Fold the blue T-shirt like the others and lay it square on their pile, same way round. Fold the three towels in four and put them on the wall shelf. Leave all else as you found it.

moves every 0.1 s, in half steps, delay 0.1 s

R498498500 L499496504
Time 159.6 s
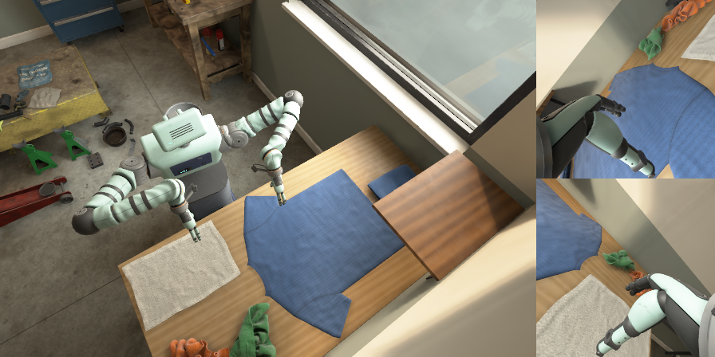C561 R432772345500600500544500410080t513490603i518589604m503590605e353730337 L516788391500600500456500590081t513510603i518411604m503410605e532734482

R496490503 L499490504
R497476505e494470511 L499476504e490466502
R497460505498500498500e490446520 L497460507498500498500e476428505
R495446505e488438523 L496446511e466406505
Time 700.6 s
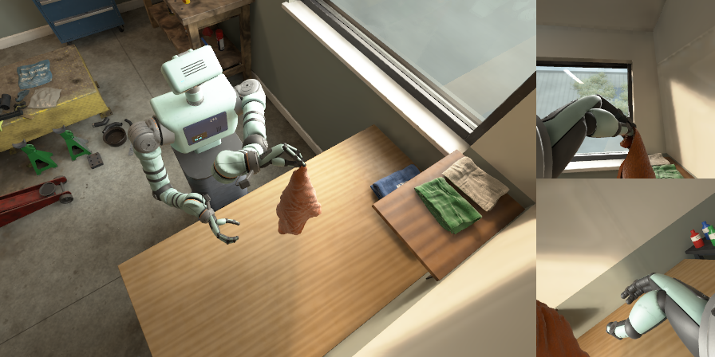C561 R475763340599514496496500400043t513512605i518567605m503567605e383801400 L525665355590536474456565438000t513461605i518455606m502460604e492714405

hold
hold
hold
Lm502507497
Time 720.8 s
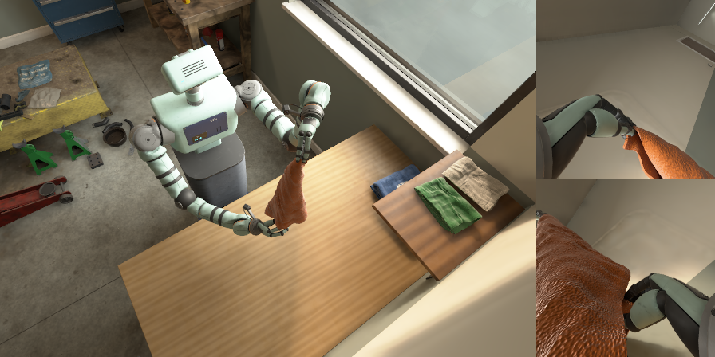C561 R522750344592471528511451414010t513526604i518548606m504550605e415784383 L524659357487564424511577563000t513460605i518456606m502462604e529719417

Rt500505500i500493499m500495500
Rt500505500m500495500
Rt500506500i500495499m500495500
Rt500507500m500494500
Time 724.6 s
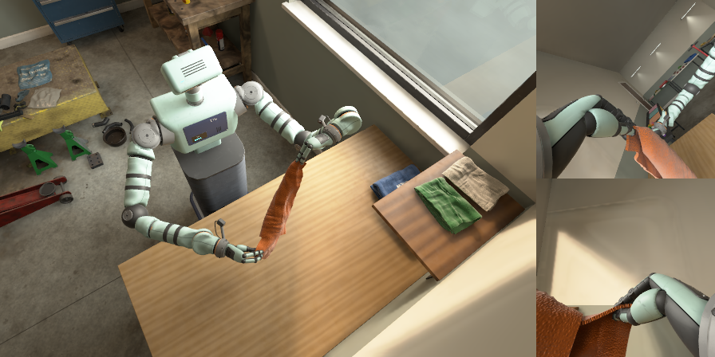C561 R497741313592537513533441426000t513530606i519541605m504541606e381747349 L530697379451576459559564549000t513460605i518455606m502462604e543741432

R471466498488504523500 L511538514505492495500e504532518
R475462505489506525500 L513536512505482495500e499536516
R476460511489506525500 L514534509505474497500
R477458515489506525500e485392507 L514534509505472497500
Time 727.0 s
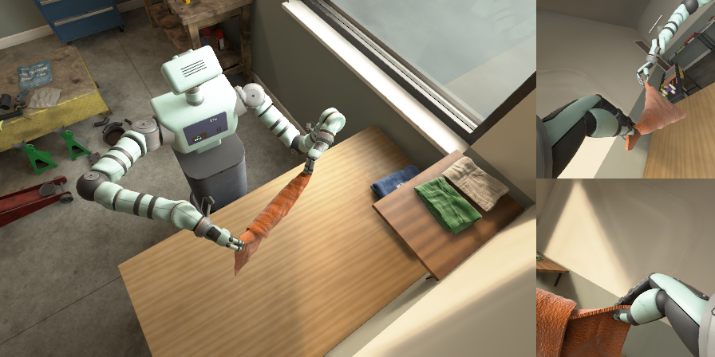C561 R483723316566575492552447433000t513530606i519540605m504541606e370696353 L540720383477584451535554576000t514460604i518455606m502462604e541762442

hold
hold
hold
hold
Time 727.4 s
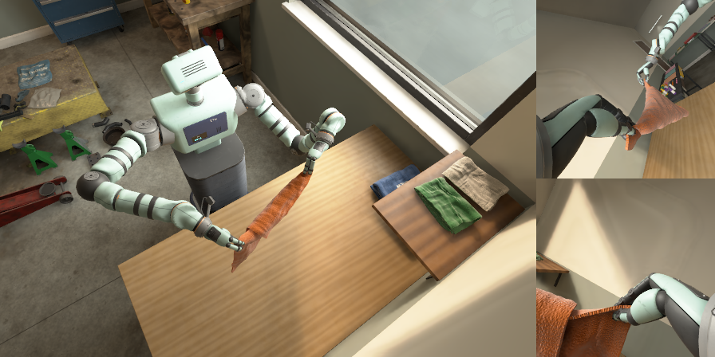C561 R483723316566575492552447433000t513530606i519540605m504541606e370696353 L540720383477584451535554576000t514460604i518455606m502462604e541762442

hold
hold
hold
hold
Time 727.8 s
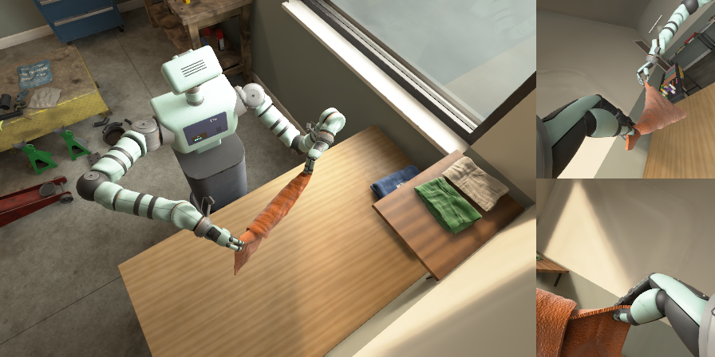C561 R483723316566575492552447433000t513530606i519540605m504541606e370696353 L540720383477584451535554576000t514460604i518455606m502462604e541762442

hold
hold
hold
R495478505496508501500 L494510499498494511500
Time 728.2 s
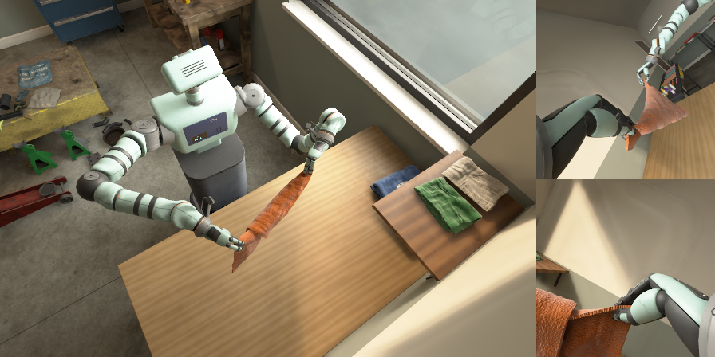C561 R483723316566575492552447433000t513530606i519540605m504541606e370696353 L540720383477584451535554576000t514460604i518455606m502462604e541762442

R490458510493516504500 L489522498498488521500
R488452513491518504500 L487526499499484525500
R490450512491518504500 L487528497499484527500
R490452512491518506500 L487528497497484527500e451544492
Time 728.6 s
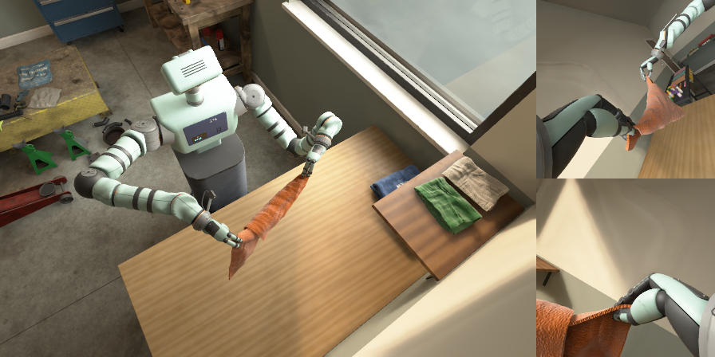C561 R481716317563576483547445431000t513530606i519540605m504541606e370693354 L538725382470580448522559578000t514460605i518455606m502462604e536769442

R490454510491518506500e511466516 L487528497497484525500e447542493
R492454510491520506500 L487528495499486525500
R492452510491520506500 L487528497499486527500e459538509
R492456512491518504500 L485526497499484527500e465538518
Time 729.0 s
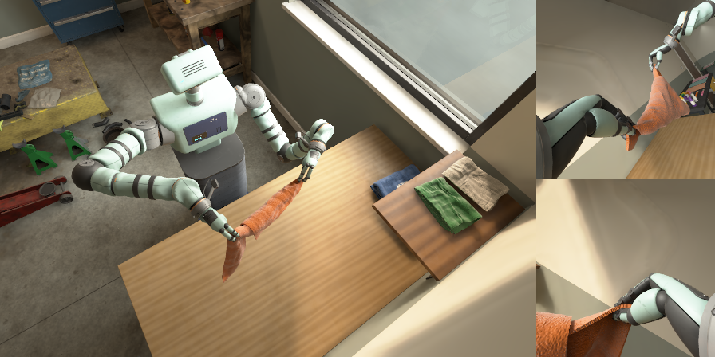C561 R479706318556577469539442428000t513530606i519540605m504541606e371686358 L535731380461573443501562579000t514460605i518455606m502462604e526778441

R493458514493518504500 L485522495499484525500e470534521
R495464513493516504500 L482518493499484525500e472530522
R497468513491516504500 L480516492499486525500e472528520
R497470515493516506500 L480514490497486525500e472526520
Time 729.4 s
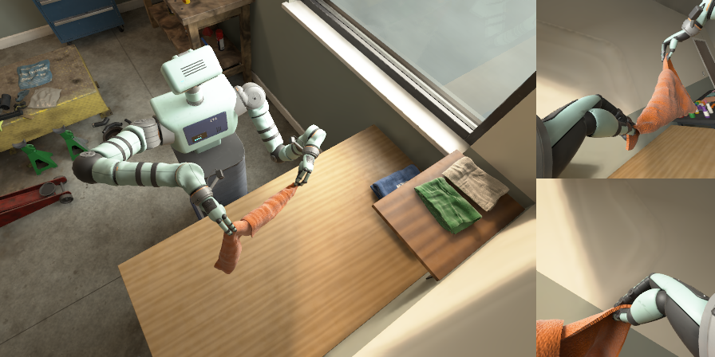C561 R478698320549576457531439427000t512530606i519540605m504541606e374680361 L531737378455564438479560577000t514460605i518455606m502462604e519786446

R497470515493516506500 L480514490497484527500e472526520
R497470515493516504500 L480512492499484527500e472524520
R497470513493516504500 L480512492499484525500e471522518
R497470513493516504500 L480514490497484525500e469520519
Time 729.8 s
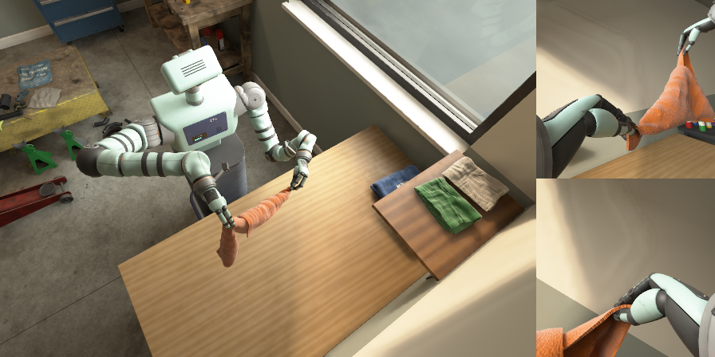C561 R477692322540575448525436427000t512530606i519540605m504541606e378675364 L527740376451554432458554573000t514460605i518454606m503462604e513792451

R497470515491516504500 L480514490497486525500e469520519
R497470515491516504500 L480514490499486525500e469516517
R497470513493518504500 L478512490499484527500e468516515
R499468513493516506500 L475510487497484527500e465514509
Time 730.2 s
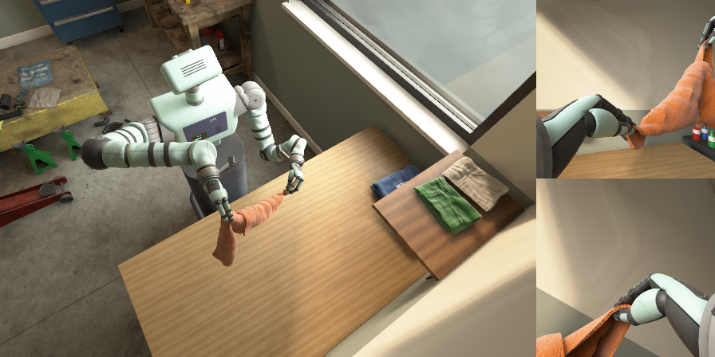C561 R476686324531573439518432429000t512530606i519540605m504541606e383670367 L523743373450543425441546566000t514460604i518454607m503463604e506796455

R499468515493516506500 L470508484497486525500e462510504
R499468513493516504500 L467506480499486525500e461506500
R500468510493516504500 L467506480499484527500e459506498
R500468512493516504500 L468508482499484527500e456504497
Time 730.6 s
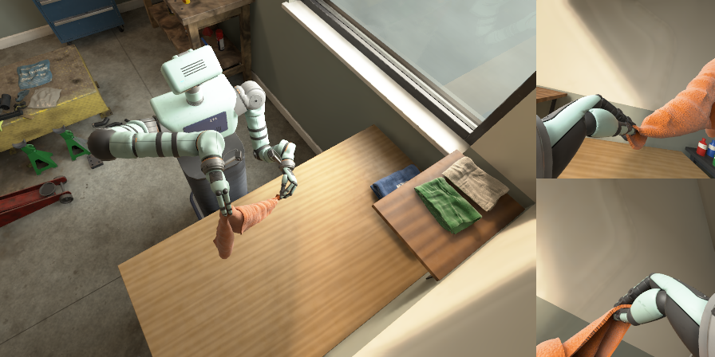C561 R476679326520570432512429430000t512530606i519540605m504541606e389666372 L517745369451532419425533558000t514460604i518454607m503463604e498798456

R500470512493514504500 L472506483499486523500e460502496
R500480508495510503500 L481500490499492515500e477500497
hold
hold
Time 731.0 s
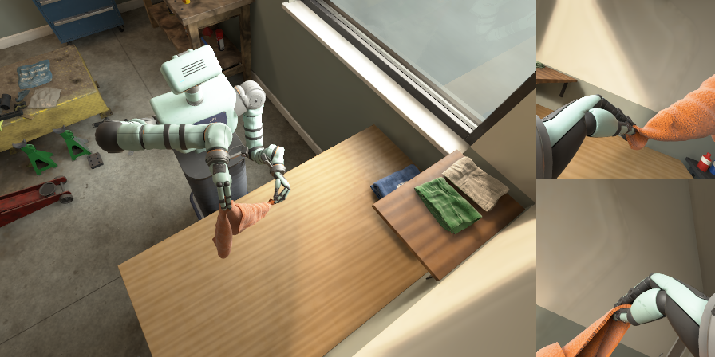C561 R476674328511567427507426433000t512530606i519540605m504541606e394663376 L511747365455524414416520550000t514459604i518454607m503463604e490799456

R498498502 L500498502
hold
hold
hold
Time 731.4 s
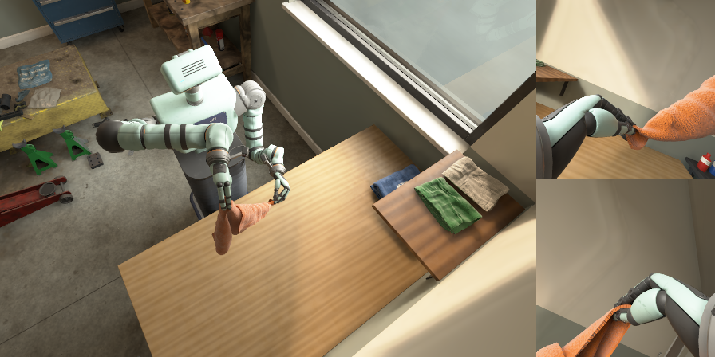C561 R476674328511567427507426433000t512530606i519540605m504541606e394663376 L511747365455524414416519550000t514459604i518454607m503463604e490799456

hold
hold
L499498504
hold
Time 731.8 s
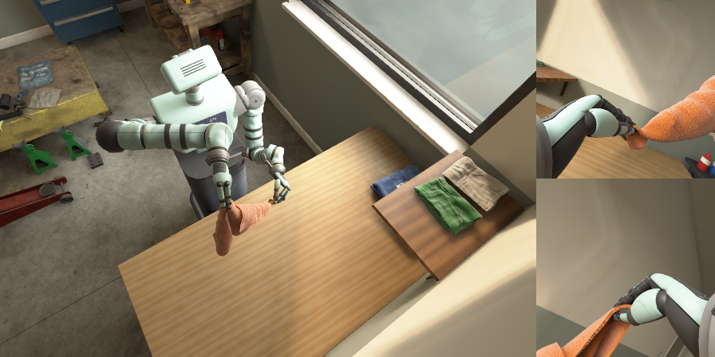C561 R476674328511567427507426433000t512530606i519540605m504541606e394663376 L511747365455524414416520550000t514459604i518454607m503463604e490799456

hold
hold
hold
hold
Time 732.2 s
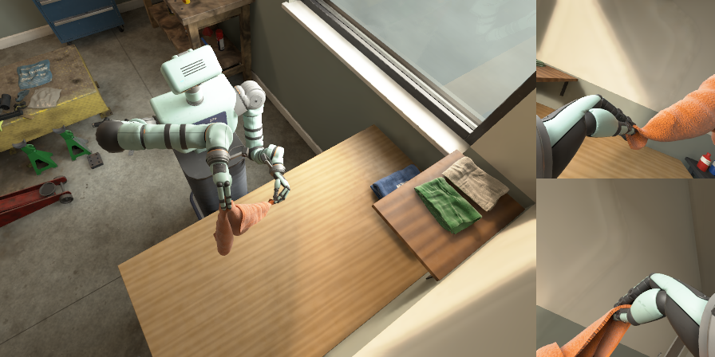C561 R476674328511567427507426433000t512530606i519540605m504541606e394663376 L511747365455524414416520550000t514459604i518454607m503463604e490799456

hold
hold
hold
hold
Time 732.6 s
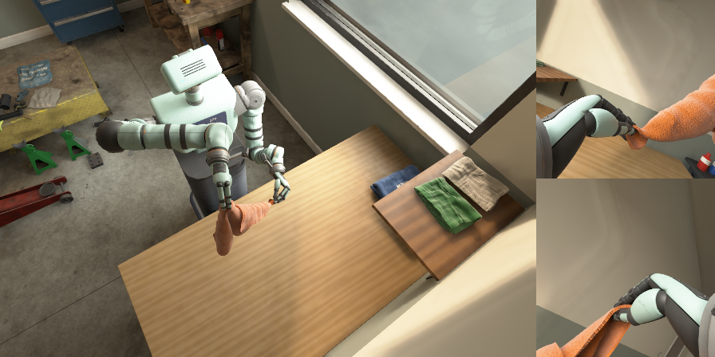C561 R476674328511567427507426433000t512530606i519540605m504541606e394663376 L511747365455524414416520550000t514459604i518454607m503463604e490799456

hold
L500496502t502479490i498519492m501501498
R498496502 Lt500500499i499500499m500490501e513502503
Lt499522501i500484500m500475503
Lt499529501i500480499m499473502
Lt499533499i500481497m501475501
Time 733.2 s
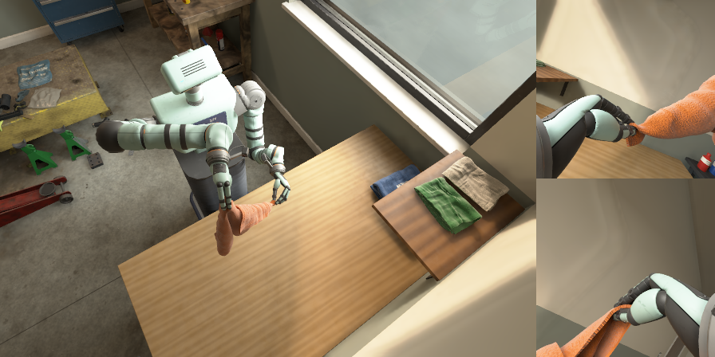C561 R476674328511567427507426433000t512530606i519540605m504541606e394663376 L511747365455524414416519550007t514467605i518445607m502449605e491799456

Lt500518499i500489498
Lt500507499i500497499m501495500
Lm501500500
R498496502 Lt500499500m500501500e509500504
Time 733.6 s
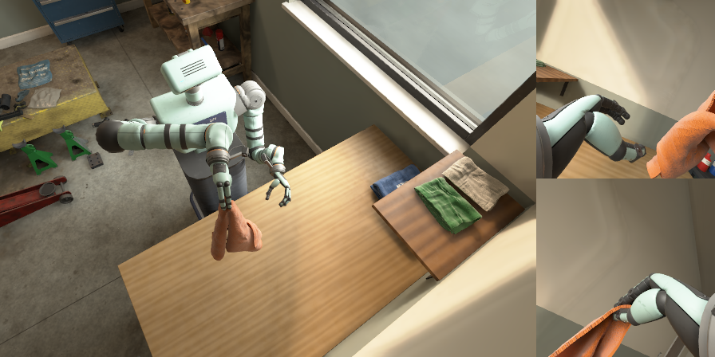C561 R476674328511567427507426433000t512530606i519540605m504541606e394663376 L511747365455524414416519550046t513490604i518431605m503431605e491799456

L499496504e518502509
Le520502508
R498496502 Le520502508
R498490502 L501502506500498502500e517502513
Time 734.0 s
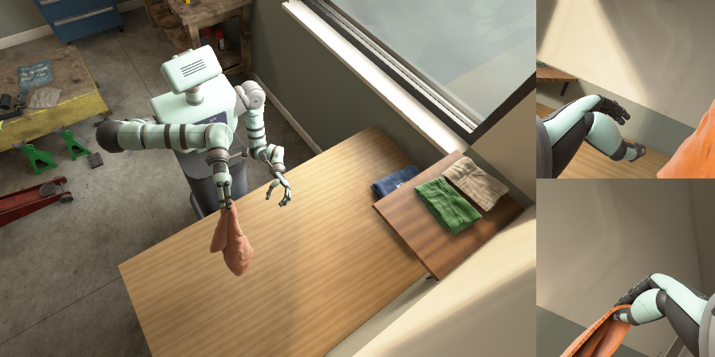C561 R476674328511567427507426433000t512530606i519540605m504541606e394663376 L511747365455524414416519550044t513489604i518432605m503432605e494799458

R499488504498502500500 L506510509499496504500e510506520
R497486507 L508516511499494506500e505508525
R497482507498504500500 L509520512500494508500e501508526
R497480505498506500500 L509520514498494511500e499508527
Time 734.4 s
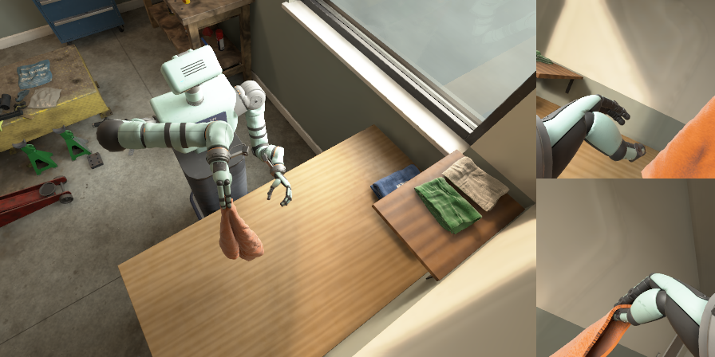C561 R476672328510567426506426433000t512530606i519540605m504541606e395662376 L513750367457522413413516547044t513489604i518432605m503432605e497800462

R497482505498504500500 L509522514498494511500e499508527
R499482504498504500500 L509520512500494510500e499506527
R498482502496504501500 L509520512500494510500e499504525
R497482505496504501500 L509522512500494510500e497504525
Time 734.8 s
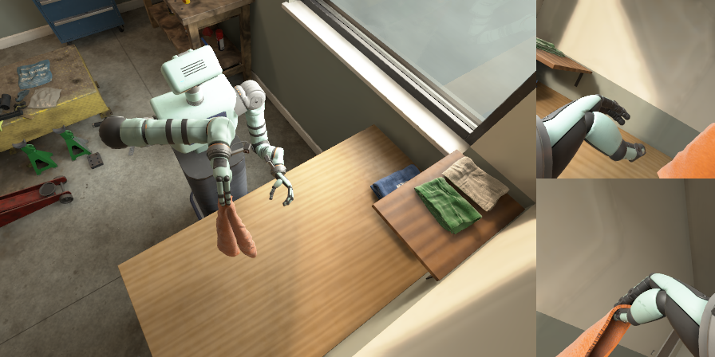C561 R476668329507566425504425434000t512530606i519540605m504541606e396661378 L515755369459518411410509543044t513489604i518432605m503432605e496802468

R497482505498504500500 L509522512500494510500e497504525
R497482505498504500500 L509520512498494511500e499504525
R497482505498504502500 L509522512498494511500e499504523
R499486504498504502500 L506516509499496506500e497502517
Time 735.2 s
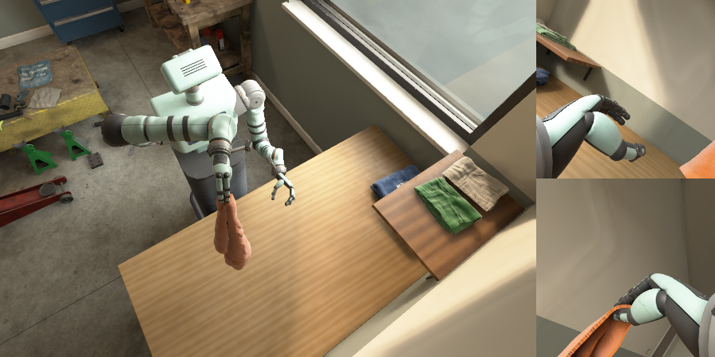C561 R476665329504565424503424435000t512530606i519540605m504541606e398661379 L518760372462514409408502539044t513489604i518432605m503432605e496803474

L501504504500498502500e499500506
hold
R496498501
hold
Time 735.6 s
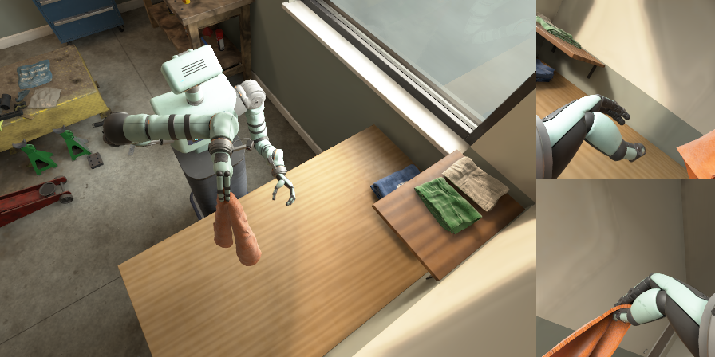C561 R476664329502564423502423436000t512530606i519540605m504541606e399660380 L519762372463514408407500537044t513489604i518432605m503432605e496803476

L498496502
hold
hold
hold
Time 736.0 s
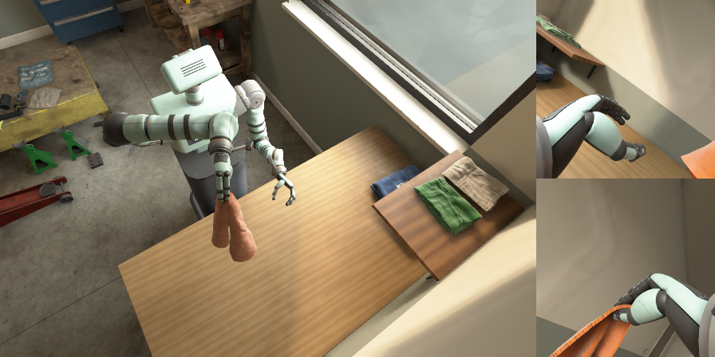C561 R476664329502564423502423436000t512530606i519540605m504541606e399660380 L519762372463514408407500537044t513489604i518432605m503432605e496803476

hold
hold
hold
hold
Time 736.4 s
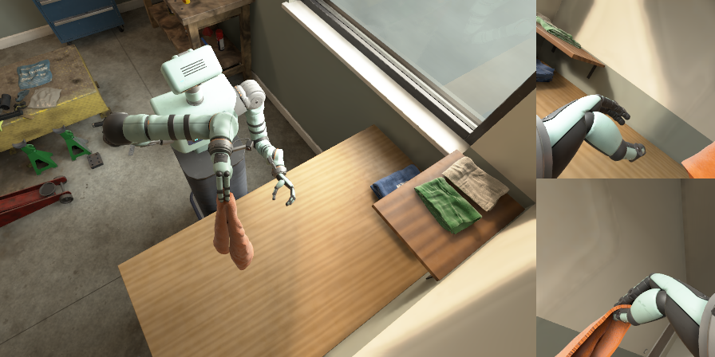C561 R476664329502564423502423436000t512530606i519540605m504541606e399660380 L519762372463514408407500537044t513489604i518432605m503432605e496803476

hold
hold
hold
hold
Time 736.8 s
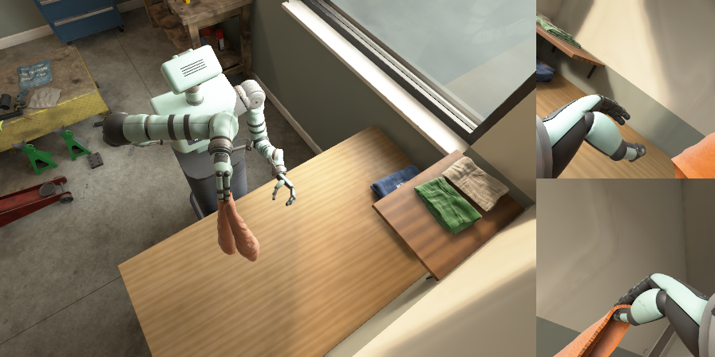C561 R476664329502564423502423436000t512530606i519540605m504541606e399660380 L519762372463514408407500537044t513489604i518432605m503432605e496803476

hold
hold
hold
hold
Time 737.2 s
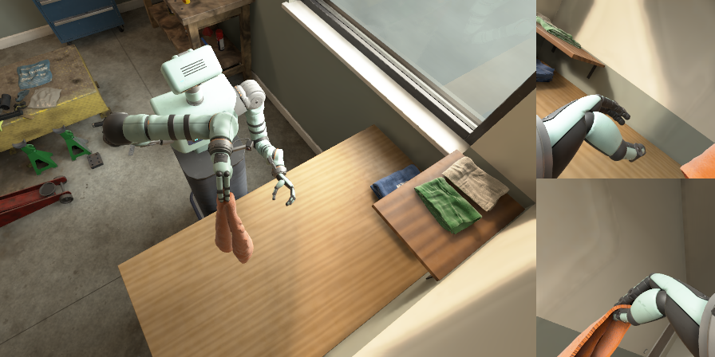C561 R476664329502564423502423436000t512530606i519540605m504541606e399660380 L519762372463514408407500537044t513489604i518432605m503432605e496803476

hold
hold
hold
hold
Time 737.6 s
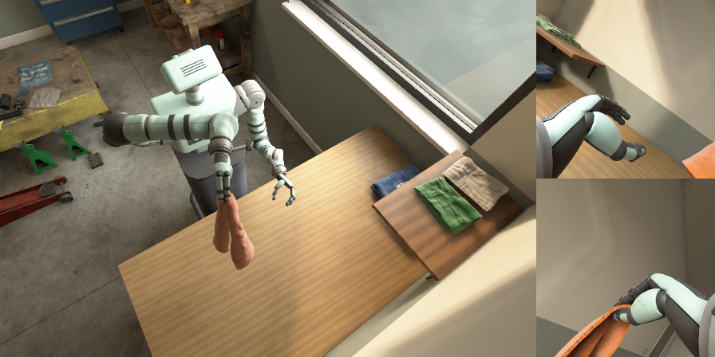C561 R476664329502564423502423436000t512530606i519540605m504541606e399660380 L519762372463514408407500537044t513489604i518432605m503432605e496803476

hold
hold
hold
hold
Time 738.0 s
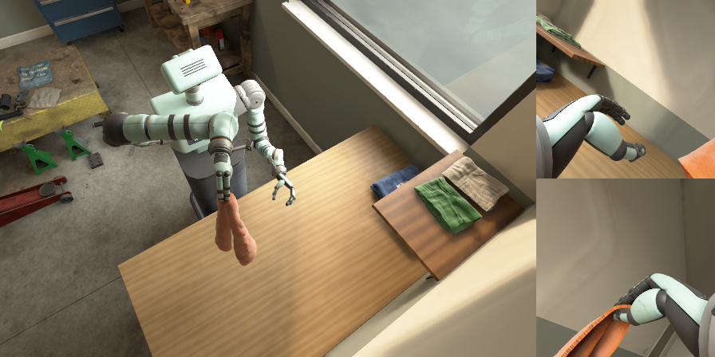C561 R476664329502564423502423436000t512530606i519540605m504541606e399660380 L519762372463514408407500537044t513489604i518432605m503432605e496803476

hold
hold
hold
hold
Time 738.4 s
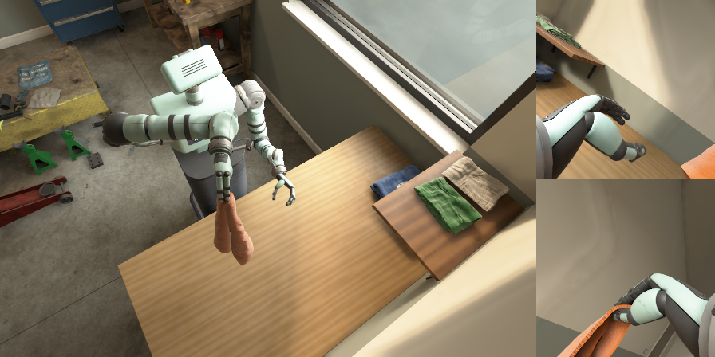C561 R476664329502564423502423436000t512530606i519540605m504541606e399660380 L519762372463514408407500537044t513489604i518432605m503432605e496803476

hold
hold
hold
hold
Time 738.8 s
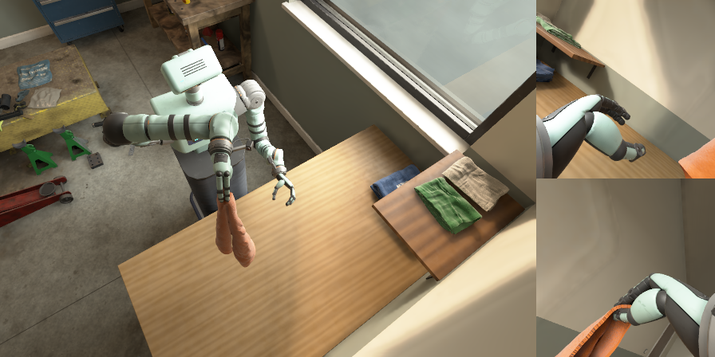C561 R476664329502564423502423436000t512530606i519540605m504541606e399660380 L519762372463514408407500537044t513489604i518432605m503432605e496803476

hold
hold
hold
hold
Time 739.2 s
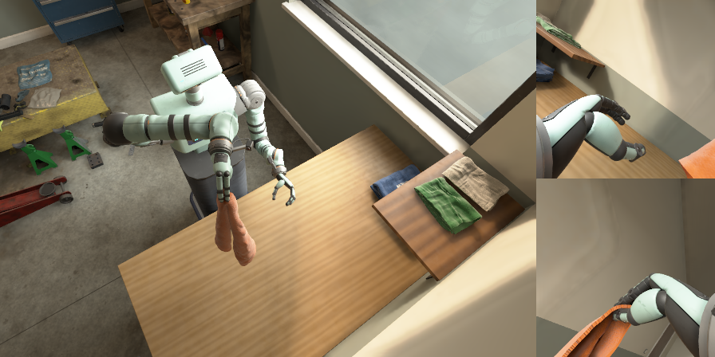C561 R476664329502564423502423436000t512530606i519540605m504541606e399660380 L519762372463514408407500537044t513489604i518432605m503432605e496803476

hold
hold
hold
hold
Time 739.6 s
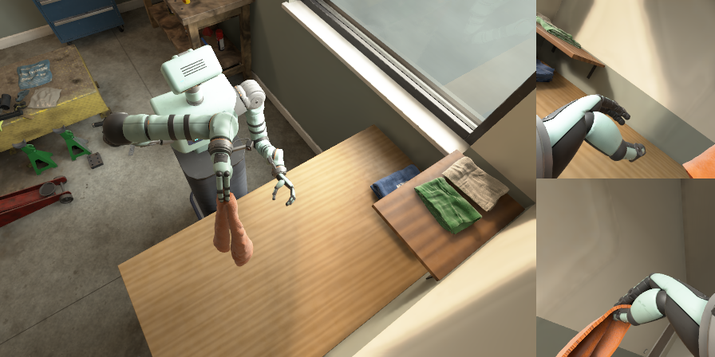C561 R476664329502564423502423436000t512530606i519540605m504541606e399660380 L519762372463514408407500537044t513489604i518432605m503432605e496803476

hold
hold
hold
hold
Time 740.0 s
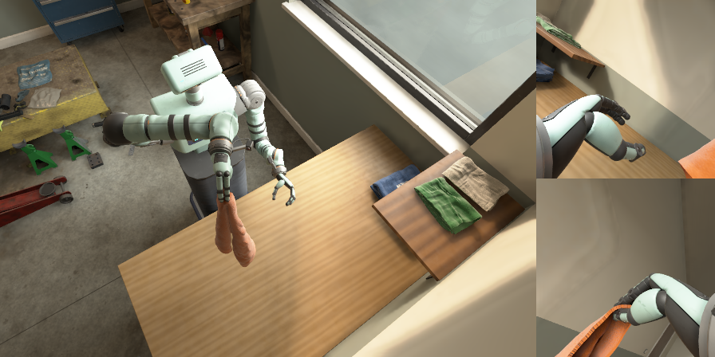C561 R476664329502564423502423436000t512530606i519540605m504541606e399660380 L519762372463514408407500537044t513489604i518432605m503432605e496803476

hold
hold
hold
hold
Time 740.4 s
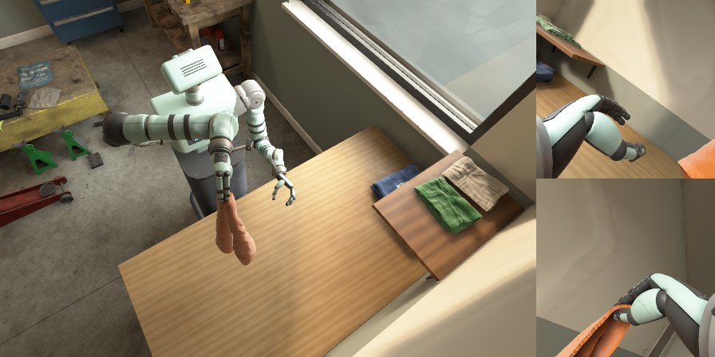C561 R476664329502564423502423436000t512530606i519540605m504541606e399660380 L519762372463514408407500537044t513489604i518432605m503432605e496803476

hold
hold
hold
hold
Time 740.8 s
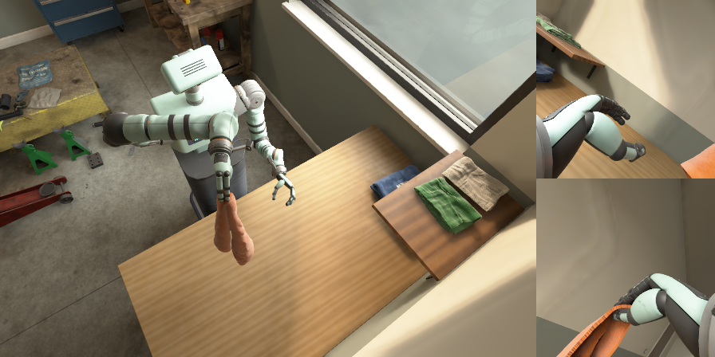C561 R476664329502564423502423436000t512530606i519540605m504541606e399660380 L519762372463514408407500537044t513489604i518432605m503432605e496803476

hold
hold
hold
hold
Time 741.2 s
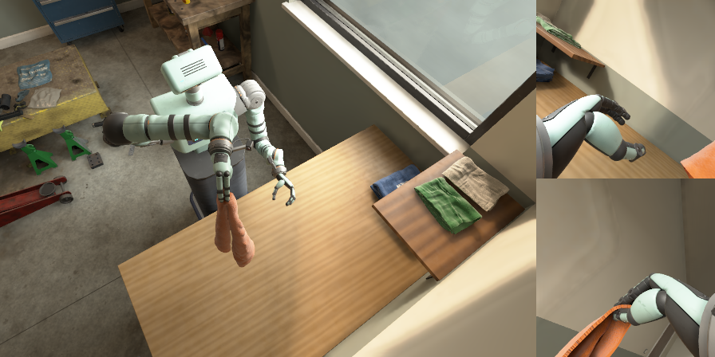C561 R476664329502564423502423436000t512530606i519540605m504541606e399660380 L519762372463514408407500537044t513489604i518432605m503432605e496803476

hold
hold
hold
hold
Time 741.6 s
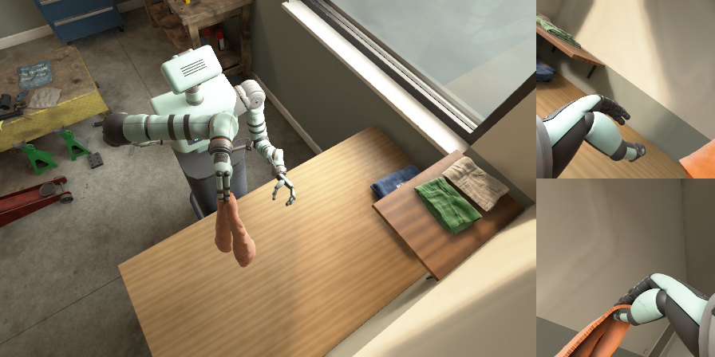C561 R476664329502564423502423436000t512530606i519540605m504541606e399660380 L519762372463514408407500537044t513489604i518432605m503432605e496803476

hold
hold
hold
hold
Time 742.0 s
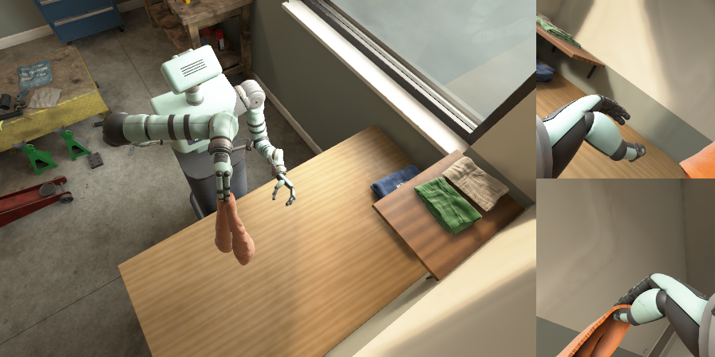C561 R476664329502564423502423436000t512530606i519540605m504541606e399660380 L519762372463514408407500537044t513489604i518432605m503432605e496803476

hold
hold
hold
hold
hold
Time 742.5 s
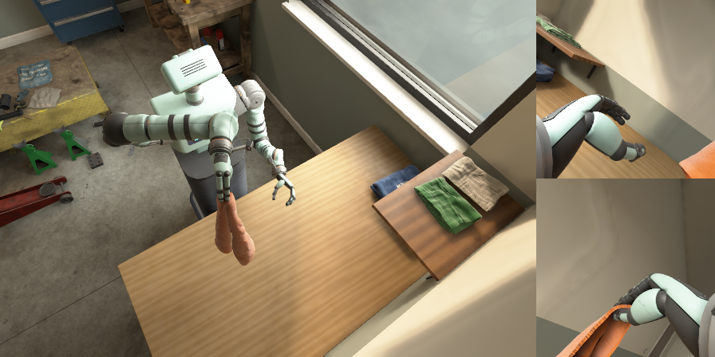C561 R476664329502564423502423436000t512530606i519540605m504541606e399660380 L519762372463514408407500537044t513489604i518432605m503432605e496803476

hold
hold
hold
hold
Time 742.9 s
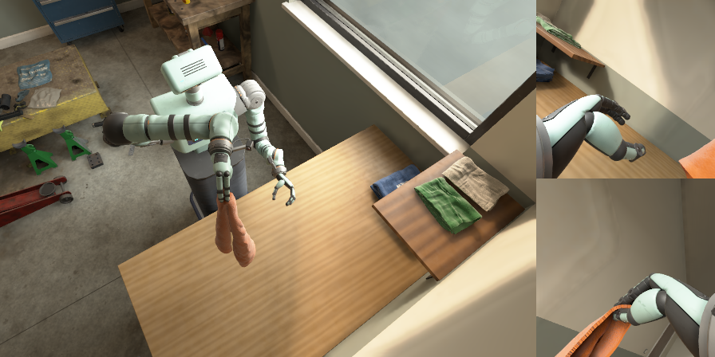C561 R476664329502564423502423436000t512530606i519540605m504541606e399660380 L519762372463514408407500537044t513489604i518432605m503432605e496803476

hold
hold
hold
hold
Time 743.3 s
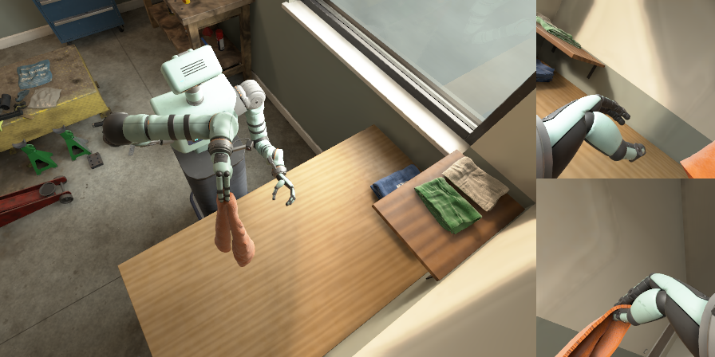C561 R476664329502564423502423436000t512530606i519540605m504541606e399660380 L519762372463514408407500537044t513489604i518432605m503432605e496803476

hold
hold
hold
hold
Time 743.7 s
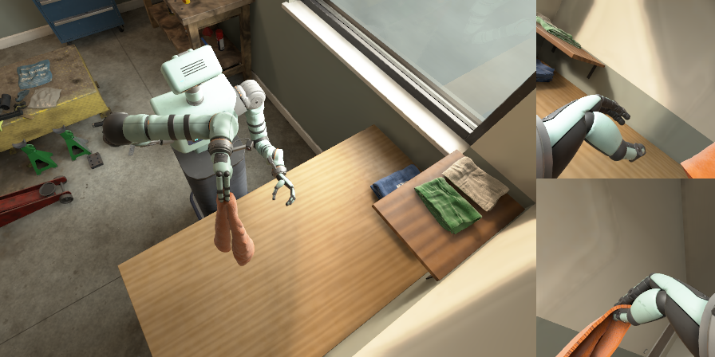C561 R476664329502564423502423436000t512530606i519540605m504541606e399660380 L519762372463514408407500537044t513489604i518432605m503432605e496803476

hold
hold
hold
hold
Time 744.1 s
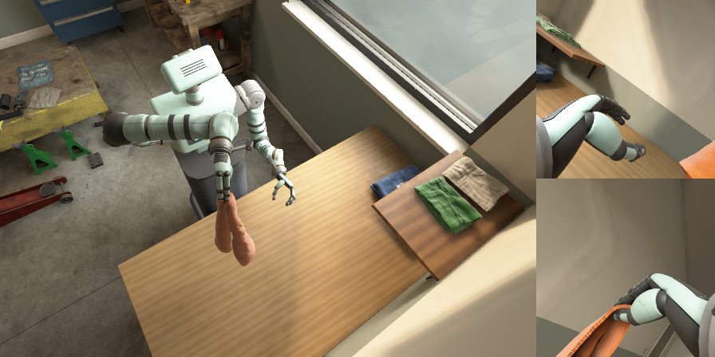C561 R476664329502564423502423436000t512530606i519540605m504541606e399660380 L519762372463514408407500537044t513489604i518432605m503432605e496803476

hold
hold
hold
Re501514484
Re505536456
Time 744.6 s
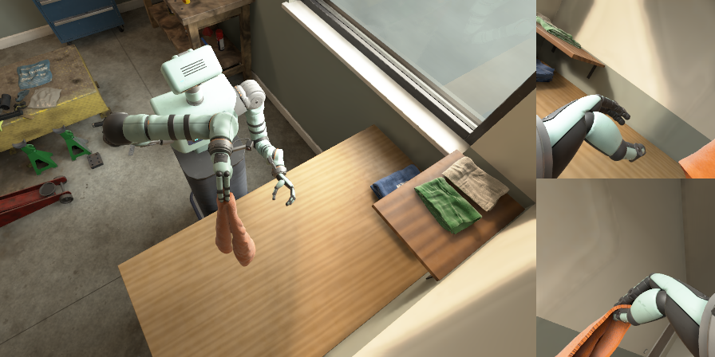C561 R476664329502564423502423436000t512530606i519540605m504541606e399660380 L519762372463514408407500537044t513489604i518432605m503432605e496803476

R498498500e512554440
Re518562441
R498498500e526568446
Re531572453
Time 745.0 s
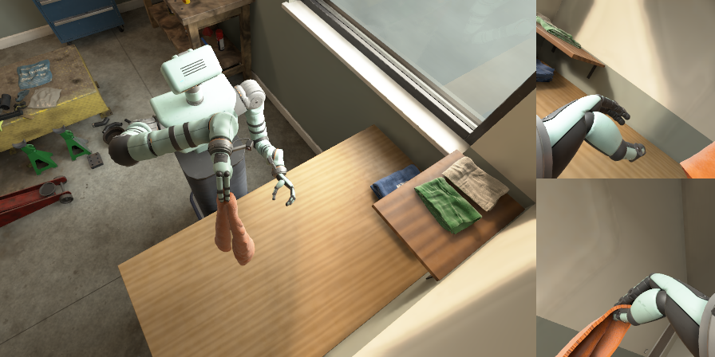C561 R476664329503565424503424435000t512530606i519540605m504541606e401670369 L519762372463514408407500537044t513489604i518432605m503432605e496803476

Re537574460
Re544578466
R499496504498500498500e548576476
Re552576485
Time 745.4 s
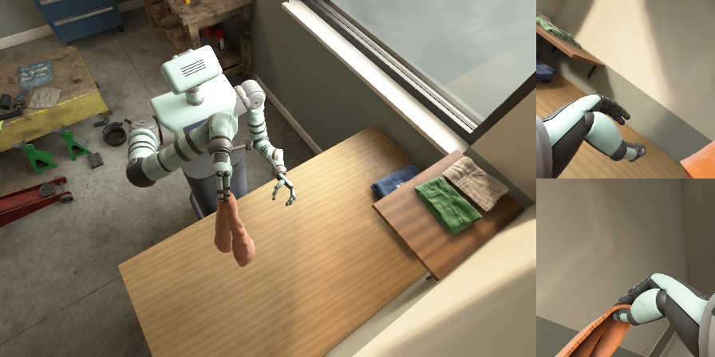C561 R476664329503565424502424435000t512530606i519540605m504541606e409686360 L519762372463514408407500537044t513489604i518432605m503432605e496804476

Re554570495
Re552560504
Re549556510 Le500500500
Re546550515
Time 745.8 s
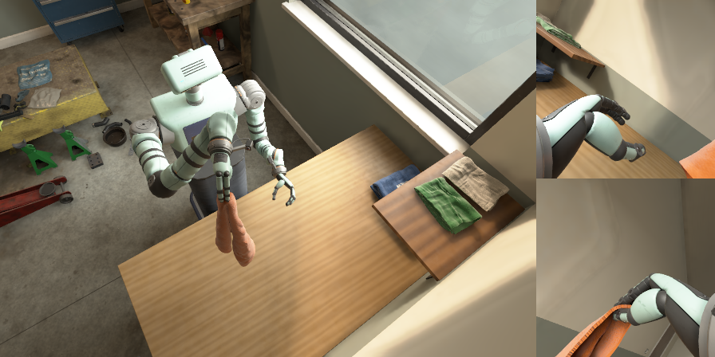C561 R476664329503565424502424436000t512530606i519540605m504541606e421701359 L519762372463514408407500537044t513489604i518432605m503432605e496803476

R496496503e542546518
R496496503498502498500e541540522
R496500503499508494500e528524517
R496498503498514490500
